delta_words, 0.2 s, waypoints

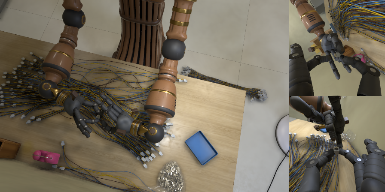R -189 916 202, 86 17 -47, -39 -38 -84, 4, tips 0 -13 145, 23 78 145, 0 9 146, -23 78 145. L -173 903 201, -92 23 31, -1 80 -60, 29, tips 0 25 129, 23 -95 136, 0 -23 131, -23 -102 129. Camera 1056, 1 95 31, 100 -1 0

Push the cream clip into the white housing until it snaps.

R right 0 close 4t500507498i500500500m500489495r500500500 L right 1 down 1 tipaway 7 ccw 2 tipright 2 open 1t500501500i500496497m500500500r500500500
